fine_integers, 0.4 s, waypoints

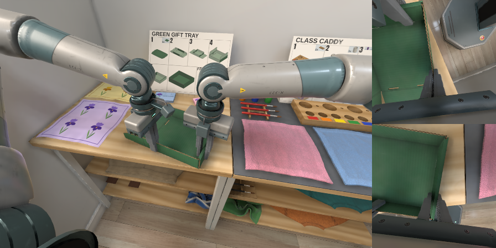R 457 87 23, 0 1 -100, -10 -99 -1, 15. L 426 253 24, 2 -1 -100, -99 10 -2, 2. Base. Head 20 42. Camera 133 30 450, 70 25 -67, 34 -94 0
45685,8699,2323,-31228,1625,87,1548,42640,25268,2369,-21029,23300,-355,209,0,0,0,3492,7336

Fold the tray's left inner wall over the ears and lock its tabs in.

45732,8323,2212,-31439,1640,128,709,42641,25529,2321,-21075,23187,-216,0,-2,-2,1,3485,7321
